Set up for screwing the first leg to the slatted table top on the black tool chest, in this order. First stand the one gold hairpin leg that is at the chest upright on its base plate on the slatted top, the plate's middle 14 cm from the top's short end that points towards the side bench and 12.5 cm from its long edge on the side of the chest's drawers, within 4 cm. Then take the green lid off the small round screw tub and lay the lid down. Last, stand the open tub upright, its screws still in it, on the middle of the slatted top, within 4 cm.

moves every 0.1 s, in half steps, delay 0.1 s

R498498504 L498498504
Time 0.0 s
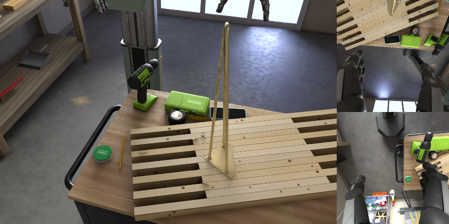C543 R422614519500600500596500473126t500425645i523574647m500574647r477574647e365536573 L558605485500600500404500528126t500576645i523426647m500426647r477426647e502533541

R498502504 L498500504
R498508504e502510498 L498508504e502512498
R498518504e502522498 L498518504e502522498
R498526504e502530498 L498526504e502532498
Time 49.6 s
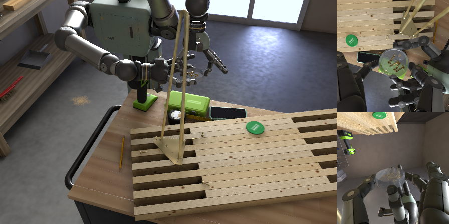C543 R519658473600506499501500600059t500456645i523580644m500532646r477580644e391655532 L521656473500597475400500501065t500545645i523397629m500462647r477397629e475591553

Lt500496500i500502501m500511499r500503503
Lt500488499i500505504m500521496r500505504
Lt500483499i500506505m500526494r500506505
Li500506505r500506505
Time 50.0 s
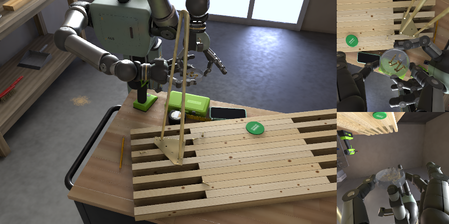C543 R519658473600506499501500600059t500456645i523580644m500532646r477580644e391655532 L521656473500597475400500501061t500545645i523401632m500466647r477401632e475591553

Lt500482498i500506505m500527493r500506505
Li500506505r500507505
Li500507505r500507505
Li500506504r500507504
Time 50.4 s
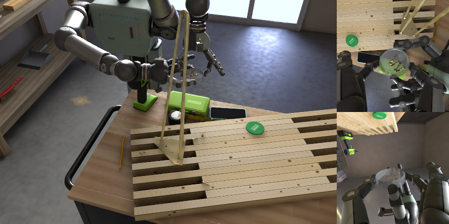C543 R519658473600506499501500600059t500456645i523580644m500532646r477580644e391655532 L521656473500597476400500501060t500544645i523407637m500466647r477408638e475591553

Rt500534492i500499500m500452478r500499500 Li500503502r500507504
Rt500517498m500474493 Li500503502r500507504
Rt500499500i500501500m500499500r500501500 Li500503502r500507504
Ri500501500m500500501r500501500
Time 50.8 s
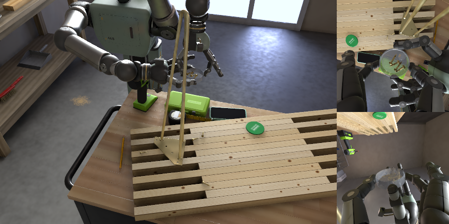C543 R519658473600506499501500600060t500455645i523579645m500533646r477579645e391655532 L521656473500597476400500501060t500544645i523412641m500465647r477416642e475591553

Rm500501500
Rt500501500
Rt500499500m500501499
Rt500495500i500503499m500505500r500503499
Rt500492500i500512493m500513500r500512493
Rt500492500i500516490r500516490
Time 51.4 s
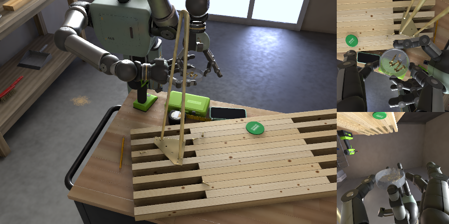C543 R519658473600506499501500600067t500452645i523581644m500536646r477581644e391655532 L521656473500597476400500501060t500544645i523414642m500466647r477420645e475591553

Rt500497500i500513491m500508500r500513491
Rt500501500i500508494r500508494
Ri500506495r500506495
Rt500498500i500506495m500504500r500506495 L500486504e514496505
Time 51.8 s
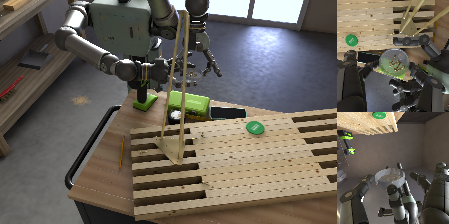C543 R519658473600506499501500600083t500446645i523596635m500547647r477596635e391655532 L521656473500597475400500501060t500544645i523414642m500466647r477420645e475591553

Rt500495500m500507500 L500468504
Rt500496500 L506454500
Rt500498500 L514446497
Rt500501500i500501499r500501499 L533452488
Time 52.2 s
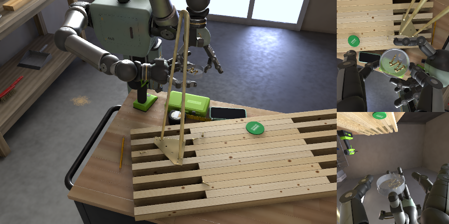C543 R519658473600506499501500600091t500444645i523602630m500553647r477602630e391655532 L521651473500597475400500501060t500544645i523414642m500466647r477420645e479589555

Rt500501500 L555468479
L574488468
L585506461
L585522455
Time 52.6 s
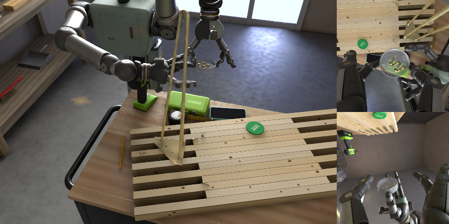C543 R519658473600506499501500600091t500445645i523602630m500554647r477602630e391655532 L532643468500597476400500501060t500544645i523414642m500466647r477420645e494589552

L577534453500498500500
L569546450
L561556452
L555566451498496498500
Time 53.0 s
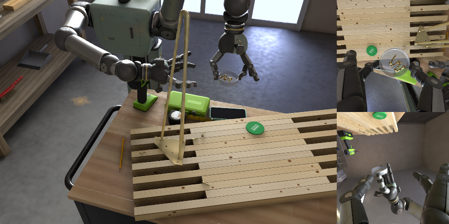C543 R519658473600506499501500600092t500445645i523601630m500554647r477601630e391655532 L550651457499597476400500500060t500544645i523414642m500466647r477420645e510595541

L549570449e541548448
L545572451498496500500
L543574455498496500500
L543574455
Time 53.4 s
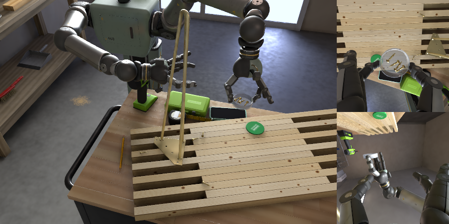C543 R519658473600506499501500600092t500445645i523601630m500554647r477601630e391655532 L562666446500597476400500498060t500544645i523414642m500466647r477420645e520605530

L541576454500496498500
L539580458
L537584460498496500500
L530582468
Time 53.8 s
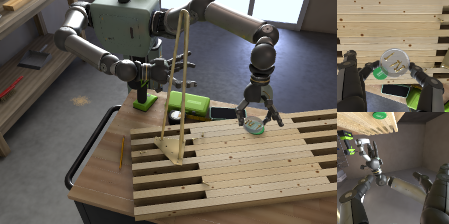C543 R519658473600506499501500600092t500445645i523601630m500554647r477601630e391655532 L571684435501597477400500496060t500544645i523414642m500466647r477420645e530620521

L523580477498498500500
L515572487
L504560496
L498544502
